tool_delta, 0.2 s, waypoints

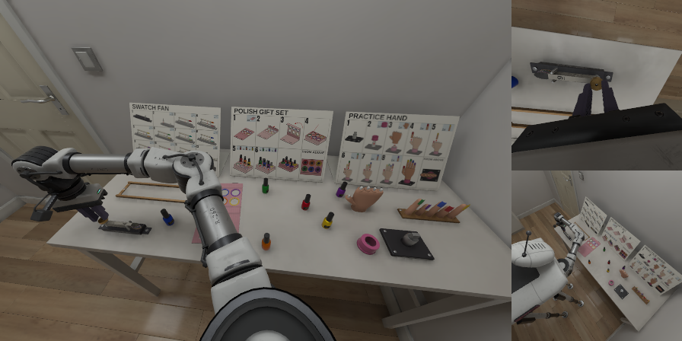R -508 482 312, 0 100 0, -97 0 -24, 19. Base. Camera 548, 0 67 74, 100 0 0

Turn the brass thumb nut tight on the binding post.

R500500500500500500495 B500500500
